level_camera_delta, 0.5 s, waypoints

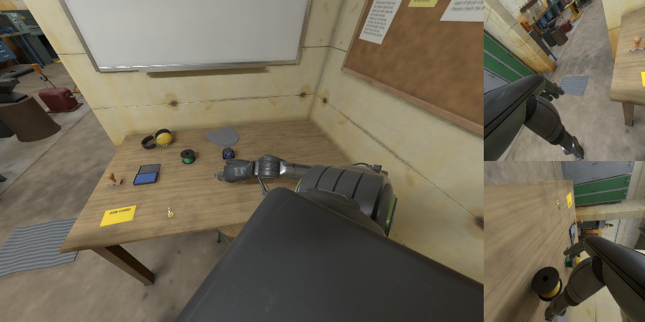R -39 585 548, -13 69 71, -98 0 -17, 114, tips 18 -13 147, 28 124 149, 7 125 149, -12 47 79, -26 46 71. L -705 440 88, 0 100 0, 82 0 -58, 114, tips 18 13 147, 25 -124 148, 5 -125 149, -15 -125 145, -33 -123 122. Camera 1427, 0 67 74, 100 0 0

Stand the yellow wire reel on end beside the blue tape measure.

R491543542500500500488t500509502i500492501m500493500r500500501l500500500 L500500500500500500500
